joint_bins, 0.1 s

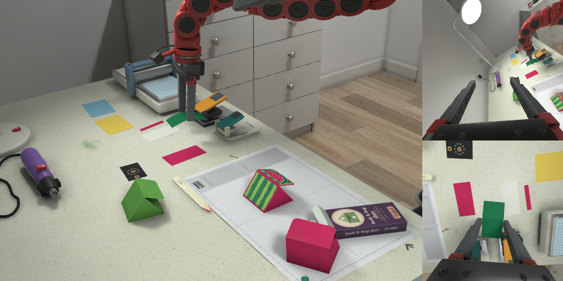R joints -9 19 26 8 -153 32 -24, 619 -435 72, 9 -2 -100, -16 -99 0, 50. L joints 27 31 -13 5 67 -29 80, 766 -25 466, 23 -90 -36, -84 0 -54, 80. Torso joints 686. Camera 1177 622 637, -45 -75 -48, -85 53 -4

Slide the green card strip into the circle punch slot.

126 126 132 130 136 130 129 150 128 128 128 128 128 128 128 255 128
